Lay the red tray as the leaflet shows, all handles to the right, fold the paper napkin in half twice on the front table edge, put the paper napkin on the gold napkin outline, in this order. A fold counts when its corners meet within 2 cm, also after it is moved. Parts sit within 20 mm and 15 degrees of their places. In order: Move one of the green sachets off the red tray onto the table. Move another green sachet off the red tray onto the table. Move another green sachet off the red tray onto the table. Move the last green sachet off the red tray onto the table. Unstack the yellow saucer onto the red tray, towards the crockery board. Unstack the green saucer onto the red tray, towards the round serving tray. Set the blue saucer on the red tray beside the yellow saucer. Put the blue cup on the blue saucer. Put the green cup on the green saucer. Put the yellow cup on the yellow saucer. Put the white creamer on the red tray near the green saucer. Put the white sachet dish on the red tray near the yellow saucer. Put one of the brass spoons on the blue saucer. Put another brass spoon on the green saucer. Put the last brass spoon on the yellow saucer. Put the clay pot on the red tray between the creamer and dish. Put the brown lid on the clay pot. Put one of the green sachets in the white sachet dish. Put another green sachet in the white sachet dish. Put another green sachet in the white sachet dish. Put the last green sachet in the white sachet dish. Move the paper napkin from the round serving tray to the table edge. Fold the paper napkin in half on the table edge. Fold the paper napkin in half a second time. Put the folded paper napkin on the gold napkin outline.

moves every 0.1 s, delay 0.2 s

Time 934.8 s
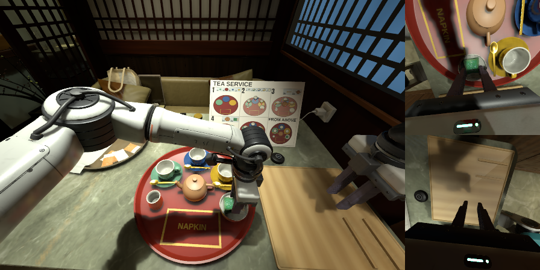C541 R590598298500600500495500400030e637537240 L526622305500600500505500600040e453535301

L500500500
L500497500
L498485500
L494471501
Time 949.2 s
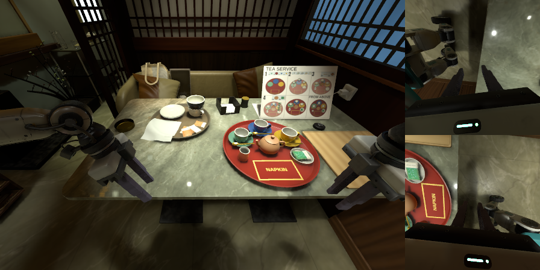C541 R590597298500600500495500400030e637536240 L464602308545589493475520595056e375530268

L539469523485469472500e496506494
L532464532482466471500e497508495
L522463542480464471500e496508495
L508465551479462471500e495509493
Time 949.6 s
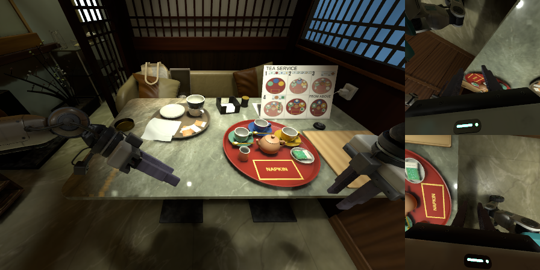C541 R590597298500600500495500400030e637536240 L483589316577563504452554570056e374533266

L494469559478460471500e495510493
Re500499500 L479475567476458471500e496508494
L464481572476456471500
L451487574477456472500
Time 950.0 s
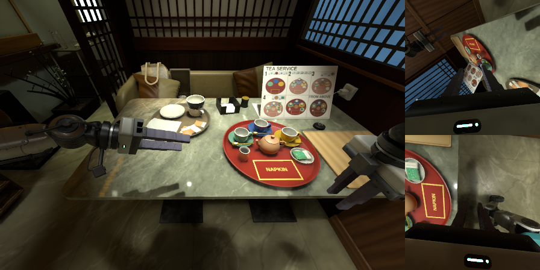C541 R590598298500600500495500400030e637537240 L484576340587533538459590516056e372537264

L443490572479458474500e502505504
L441494566481460476500e505506508
L442499557481463477500e506505510
L444505546481466478500e508505512
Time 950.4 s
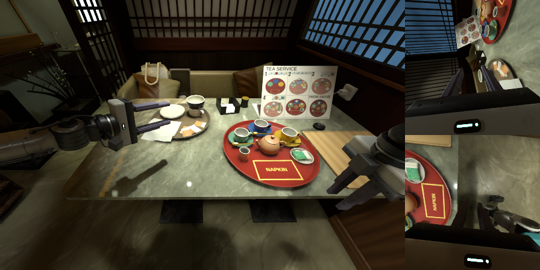C541 R590598298500600500495500400030e637537240 L462570371559522578505595470056e373539266

L447512535481467479500e509505513
L452520524480469481500e508505511
L459526513479472482500e509505512
L467529504479475482500e507504509
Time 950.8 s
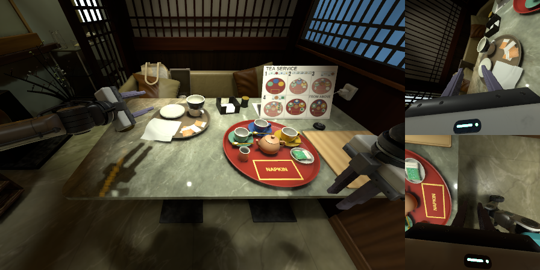C541 R590597298500600500495500400030e637536240 L438574390523534591553574459056e377541271

L476530496479478483500e508504510
L483530489479481484500e508503510
L491529484479483485500e507503508
L497526482481486487500e507503508
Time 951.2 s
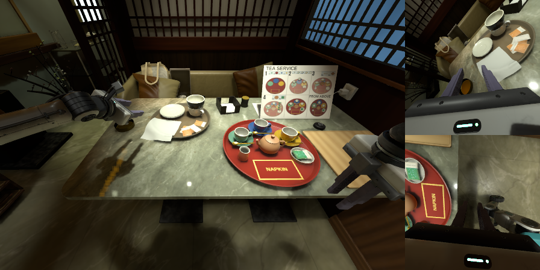C541 R590597298500600500495500400030e637537240 L425586390504559581584542465056e380542275

L501522481482488489500e506503506
L503518481484490490500e506505506
L506514483486493491500e505503505
L506512485488495493500
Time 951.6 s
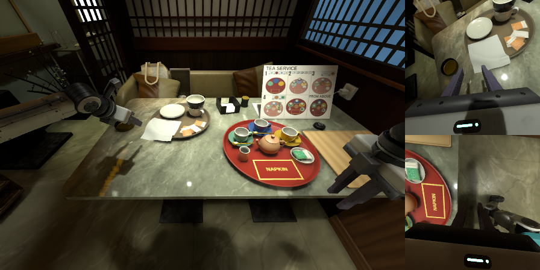C541 R590597298500600500495500400030e637536240 L424597382503579561596516476056e383544277

L506507488491496494500
L505504491494497496500
L502503495497498498500
hold
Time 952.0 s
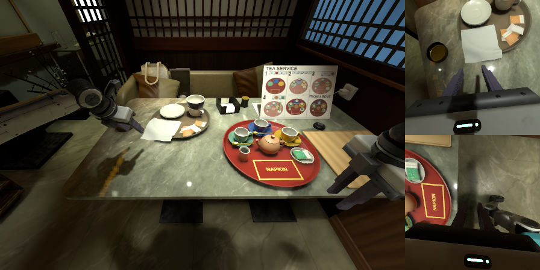C541 R590597298500600500495500400030e637537240 L426602376508587548598501482056e384545279

hold
L500500500
hold
L500501501500500500460
L499506510500500500460
L498514521499500500460
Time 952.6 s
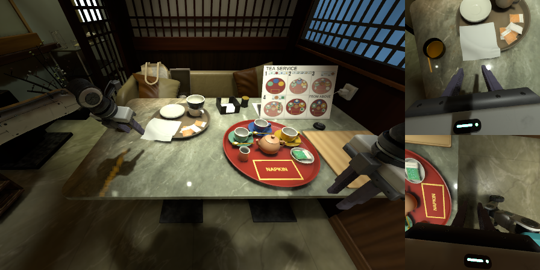C541 R590597298500600500495500400030e637537240 L427603375508588547599500483056e384545279

L498522532499500500461
L497527539
L497526537
L497522532501500500500
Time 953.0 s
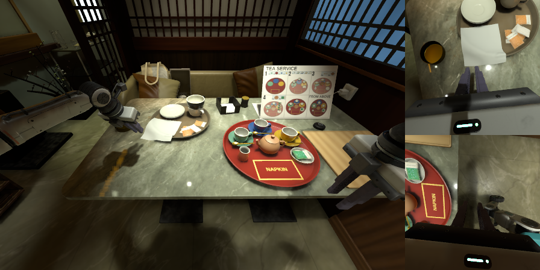C541 R590597298500600500495500400030e637537240 L426611388508589545599499483013e394549287

L498516524
L498511516
L498506509
L500502504
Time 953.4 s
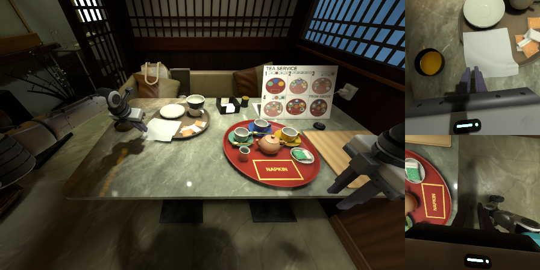C541 R590597298500600500495500400030e637537240 L425619399509589545598499483013e408552294

hold
hold
hold
L501510499
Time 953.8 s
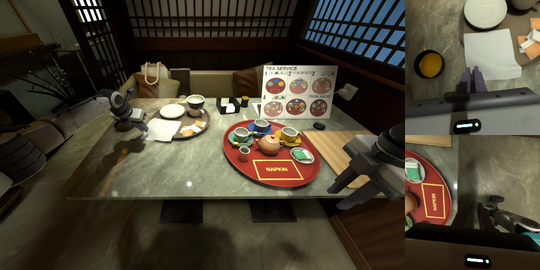C541 R590597298500600500495500400030e637537240 L425620400508588546599500483013e409552295

L503519497
L503519497
L502512498
L501506499
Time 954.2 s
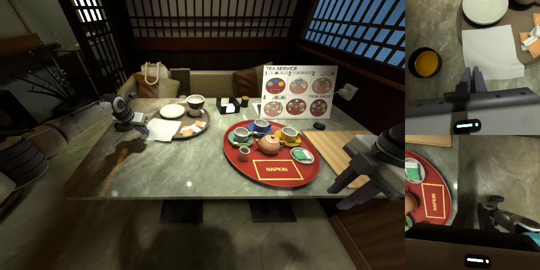C541 R590597298500600500495500400030e637537240 L426626399508588546599500483013e409555294

L501503500
hold
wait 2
L497502490499500500500
L494502478498500500500e472497488
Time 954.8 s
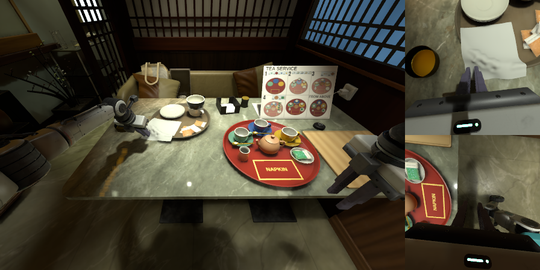C541 R590597298500600500495500400030e637537240 L426627399508588546599500483013e409556294

L491502468497500500500
L491502461497500500500
L491502458497500500500
L493502458496501500500
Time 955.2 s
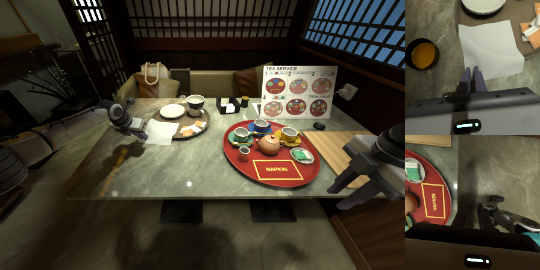C541 R590597298500600500495500400030e637537240 L423627389508589544599500483013e395555286

L496502457496501501500
L500502457496500501500
L505502458496500500500e481493481
L512502460496500500500
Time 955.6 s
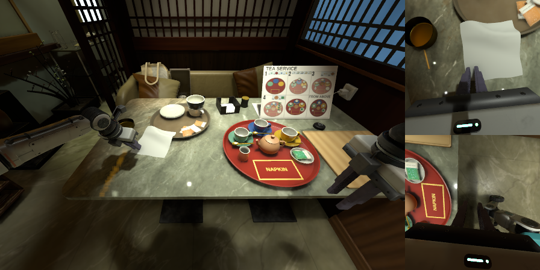C541 R590597298500600500495500400030e637537240 L421627370507591541598500482013e382554275

L518502463496500500500
L523502466496500500500
L525502469496500500500
L525502474497500501500
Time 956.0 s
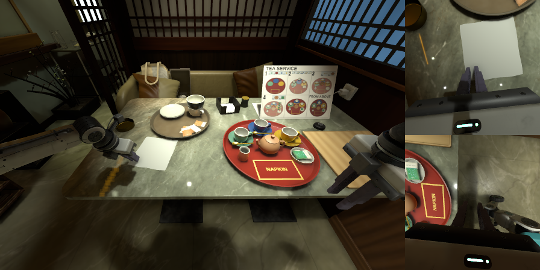C541 R590597298500600500495500400030e637537240 L427627354507593537599500483013e378552270

L521502480497500500500
L517500485497501500540
L511491492497505500540
L507482499497511500540
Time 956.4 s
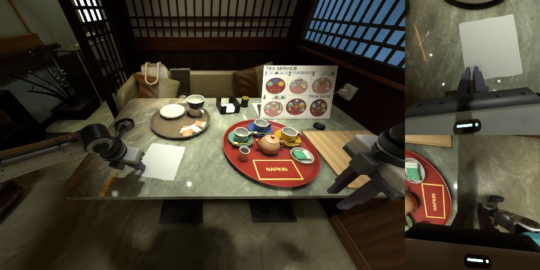C541 R590597298500600500495500400030e637537240 L437627344506594533599500483013e378553271

L507481503496521501540
L511486505494529502523
L514492507494532504500e515493519
L516496508494533504500e520494523
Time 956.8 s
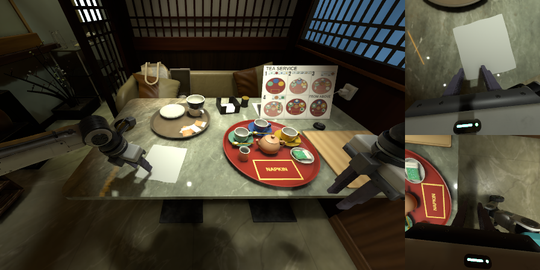C541 R590597298500600500495500400030e637537240 L441621343512596526592500460053e380550274

L516499508495534505500e523496524
L516501509496534506500
L516500510497533506500
L515500510497533506500
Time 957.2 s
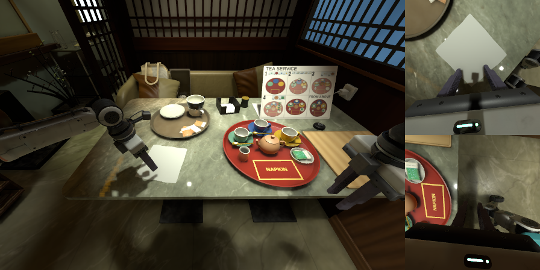C541 R590597298500600500495500400030e637537240 L448619346514598510560499420070e390548284

L514500510498533507500
L514501510499532507500
L512501510500529507500
L510500509501524506500
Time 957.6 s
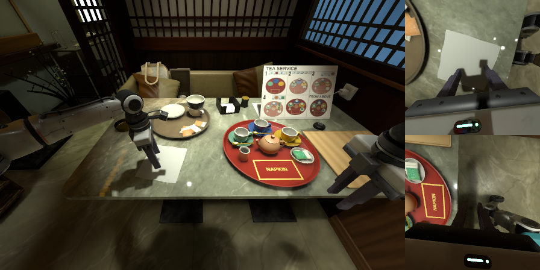C541 R590597298500600500495500400030e637537240 L455619351507600500514499401070e404548293

L506499506501515503500
L502500503501506501500
L500500501501502500500
hold
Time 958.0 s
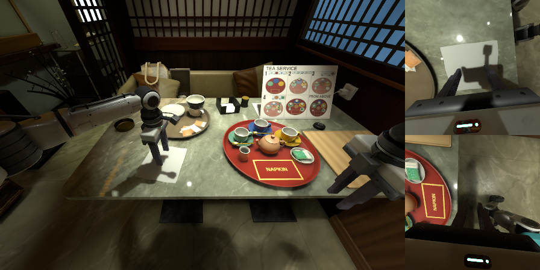C541 R590597298500600500495500400030e637537240 L458619354500600499484499401070e410547296

L500500500
hold
L500502500
L498512501e501503500
L495521503e502507500
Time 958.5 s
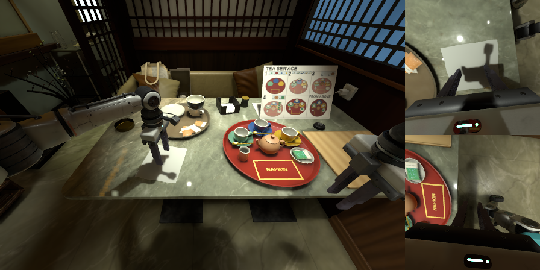C541 R590597298500600500495500400030e637537240 L458619354500600500483500401070e410547296

L495521503e502507500
L497515502
L499508501
hold
